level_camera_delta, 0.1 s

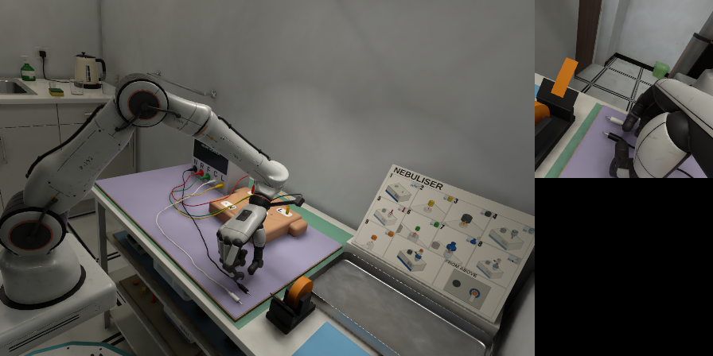R 37 582 659, 15 95 -28, -68 -10 -73, 7, tips 24 46 155, 25 88 157, 9 62 105, -14 57 93, -30 56 85. Base. Camera 1424, 7 39 92, 99 -16 0

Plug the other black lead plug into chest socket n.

R499503497500500500499t500500500i500500500m500500500r500500500l500500499 B500500500
